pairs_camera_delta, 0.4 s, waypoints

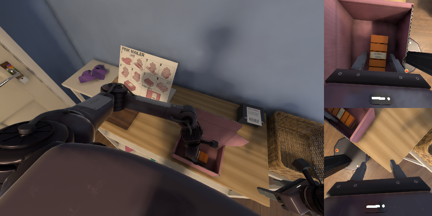R 391 286 442, -9 36 93, 94 -27 19, 65. L 180 235 632, 31 65 69, -42 75 -51, 62. Base. Camera 701, 0 -57 -82

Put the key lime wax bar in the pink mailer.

R: position x=+0 y=+0 z=+0 | L: position x=-2 y=+0 z=+0 rotation rx=+0.1 ry=-0.1 rz=-0.1 grip=+1 | base forward=+0 left=+0 turn_left=+0.0
